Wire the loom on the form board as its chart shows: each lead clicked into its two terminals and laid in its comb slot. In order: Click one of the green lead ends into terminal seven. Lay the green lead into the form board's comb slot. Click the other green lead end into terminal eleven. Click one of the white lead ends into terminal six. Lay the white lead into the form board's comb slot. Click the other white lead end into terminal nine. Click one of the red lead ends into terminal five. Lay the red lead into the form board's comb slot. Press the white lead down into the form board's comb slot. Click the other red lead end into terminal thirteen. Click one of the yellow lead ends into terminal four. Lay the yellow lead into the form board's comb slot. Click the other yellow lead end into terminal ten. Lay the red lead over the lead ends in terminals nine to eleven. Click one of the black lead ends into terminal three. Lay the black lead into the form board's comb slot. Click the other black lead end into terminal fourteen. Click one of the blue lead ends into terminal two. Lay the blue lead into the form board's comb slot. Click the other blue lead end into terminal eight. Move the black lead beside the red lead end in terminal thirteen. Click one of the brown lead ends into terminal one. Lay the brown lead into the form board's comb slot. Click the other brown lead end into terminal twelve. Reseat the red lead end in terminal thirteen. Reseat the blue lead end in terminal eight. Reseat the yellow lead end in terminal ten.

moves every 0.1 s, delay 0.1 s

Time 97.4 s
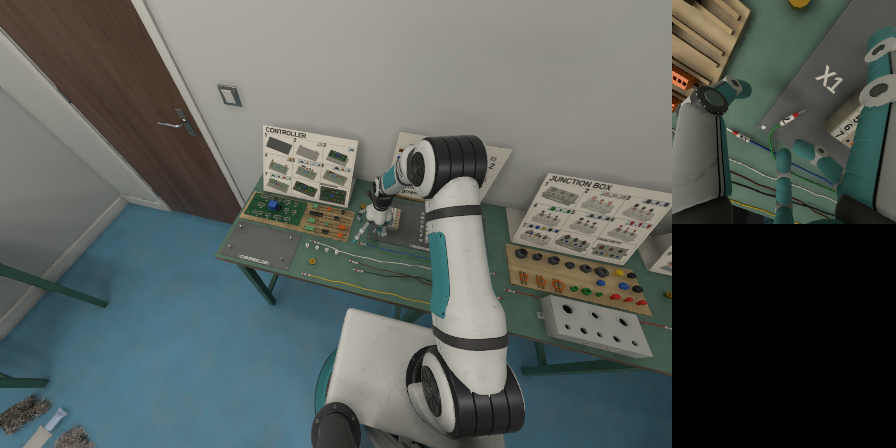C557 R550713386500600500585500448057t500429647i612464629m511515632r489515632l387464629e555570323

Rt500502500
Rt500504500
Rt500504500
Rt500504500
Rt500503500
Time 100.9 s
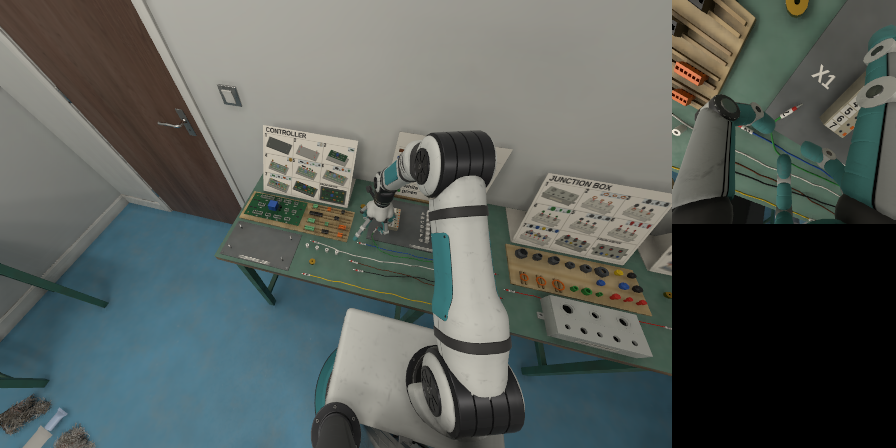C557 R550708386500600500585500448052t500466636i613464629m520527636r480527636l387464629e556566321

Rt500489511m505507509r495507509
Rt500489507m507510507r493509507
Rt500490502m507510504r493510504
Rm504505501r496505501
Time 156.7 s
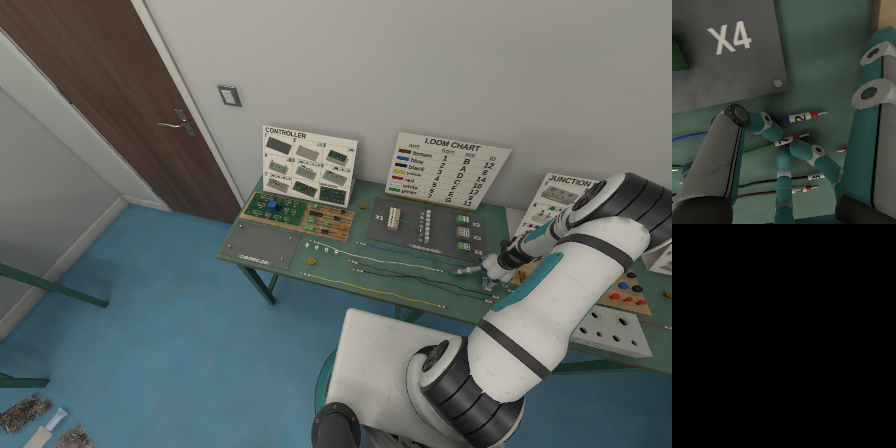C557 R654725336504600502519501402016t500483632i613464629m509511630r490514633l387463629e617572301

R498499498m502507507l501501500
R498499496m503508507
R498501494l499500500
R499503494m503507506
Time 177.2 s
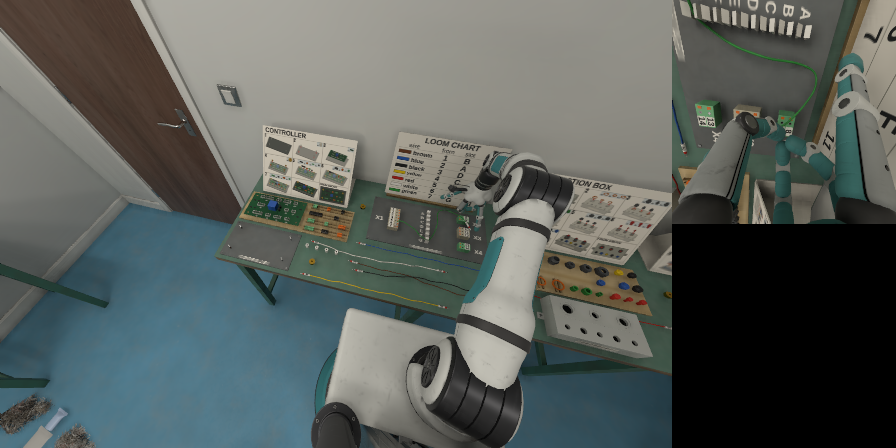C557 R641701401500600500586500551003t500489639i594470644m507506635r494507635l409470645e600587321

Ri503499498m497498500r503498500l503501501
Ri503499498m499501502r501501502l499500499
Ri493502504l505502502
Ri492502504m500502502r500502502l507503503
Rm500502502r500502502l508503503
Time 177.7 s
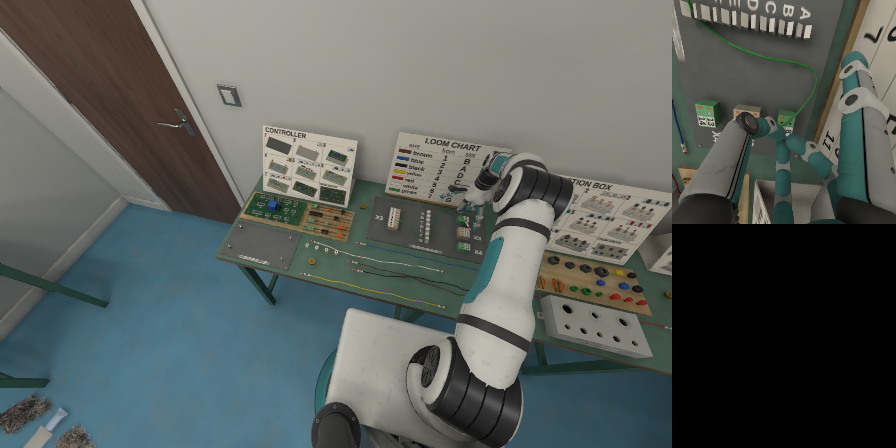C557 R641701401500600500586500551004t500489639i593470645m507507638r493507638l415472647e600587321

Ri497501501m500502502r500502502
Ri497501501m500502502r500502502l503501501
Rt500499501i496502502m500502502r499502502l503501501
Rt500499502i496502502m500502502r499502502
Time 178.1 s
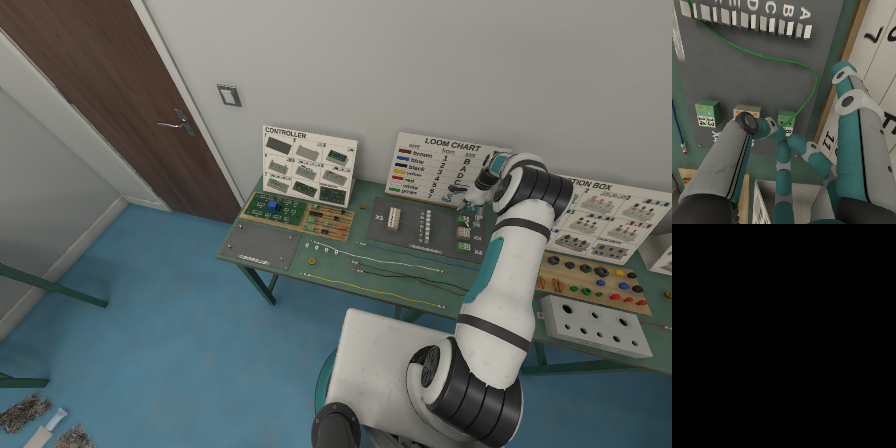C557 R641701401500600500586500551008t500489639i586472647m508510641r492510641l422475650e600587321

Rt500498503i496501501m501502502r499502502
Rt500497503i498500500l501500500
Rt500497503i498500500m501501502r499502502l501500500
Rt500497504i497501501m501501502l501500500
R500500500t500496504i493503501m502503503r498503503l505501500
R497505507500501500500
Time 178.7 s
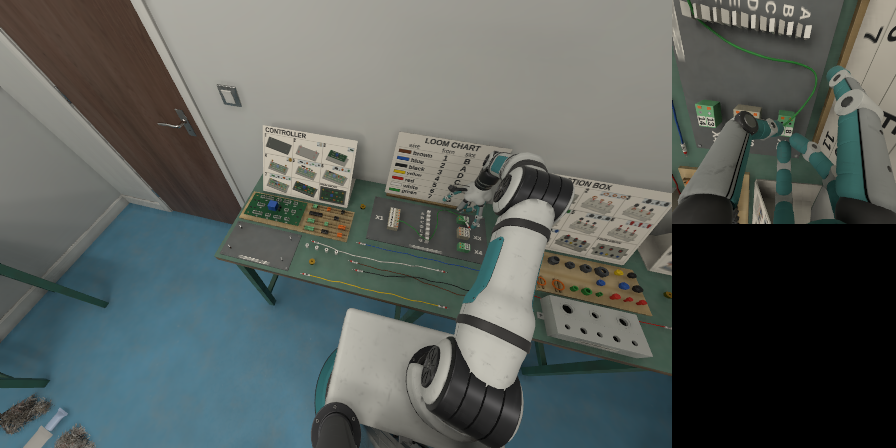C557 R641701401500600500586500551015t500484645i580474649m509513645r491513644l424475650e601587321

R494510515500503500500i494502501l505502500
R493513519500504500500i493502501l505502500
R493512518500504499500i493502500l506502500
R496507510i494502500l506502500
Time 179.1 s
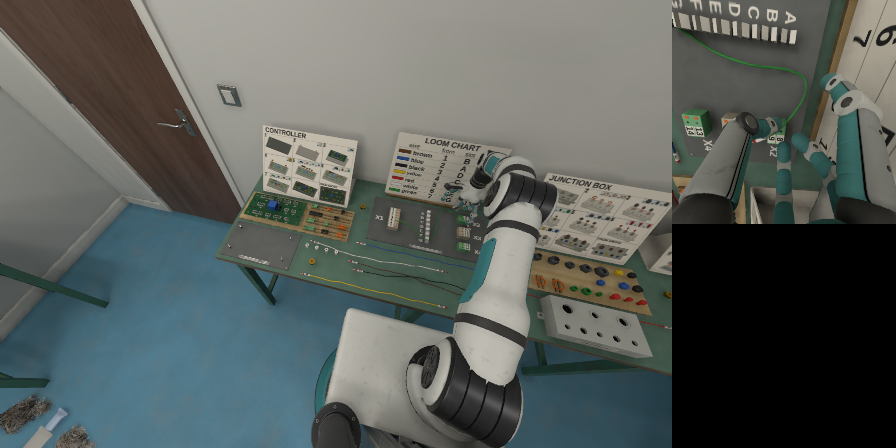C557 R639705407500600500588500547020t500482647i571477650m510515646r489515646l431478650e599598325

R498501503501501500500i495502500l506502499
R500498499i494502499l505502499
Rl505502499
Ri495502499l505502499
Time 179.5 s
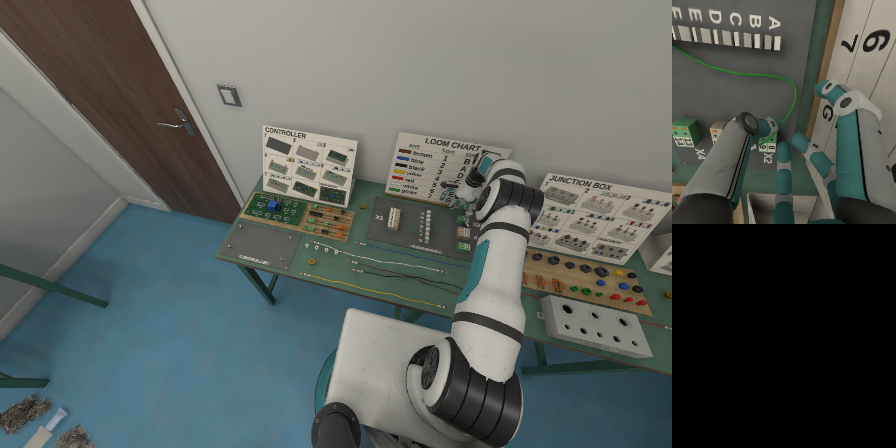C557 R638707409500600500589500545020t500482647i563480650m511515646r489515646l439480649e599599326

Ri494502499l505502498
R500503499i497501499l502501499
R500509499i497501499l502500499
R501513500i498501499l503501499
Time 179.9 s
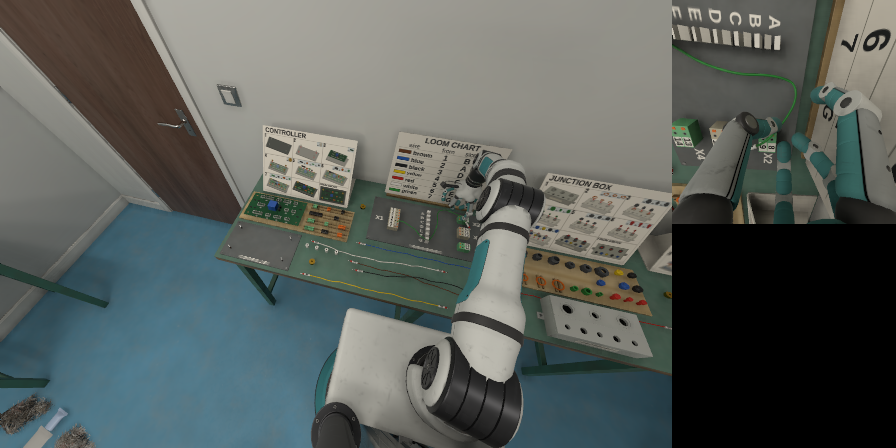C557 R638708409500600500589500545020t500482647i558481648m511515646r489515646l444482648e599601326

R501512500i497501499
R500510499i497501499l503501499
R500509499i497501499
R500508499l501500500
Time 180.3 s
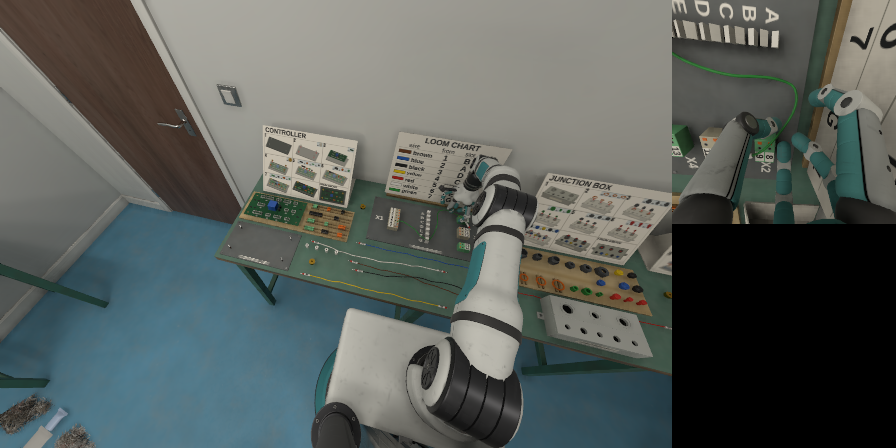C557 R638713409500600500589500545020t500482647i554483647m511515646r489515646l447483647e599606326

R500508498
R500505499
R500501499
hold
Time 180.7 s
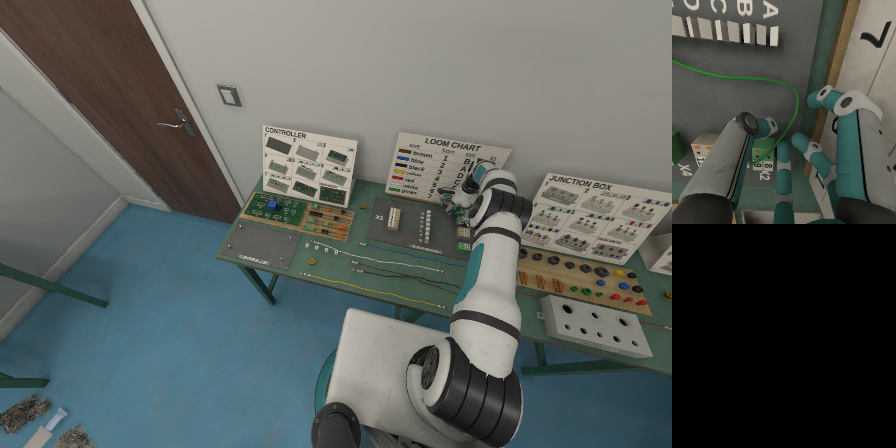C557 R638716410500600500589500545020t500482647i553483647m511515646r489515646l448483647e599608326

hold
hold
Rt500505500m498497500
hold
Rt500505500
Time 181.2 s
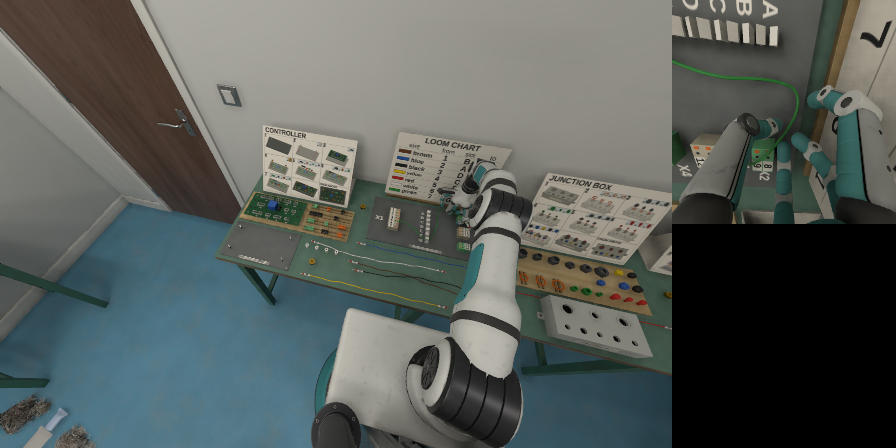C557 R638716410500600500589500545015t500486647i553483647m509512646r489515646l448483647e599608326

Rt500505500m498497500
Rt500505500m498497500
hold
Rm498497500
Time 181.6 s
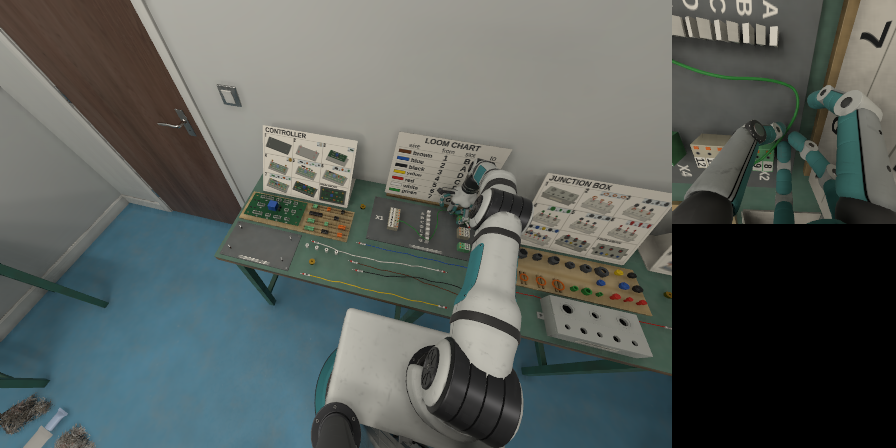C557 R638716410500600500589500545010t500491647i553483647m507510646r489515646l448483647e599608326

Rm498497500
hold
hold
R500496498m499499500
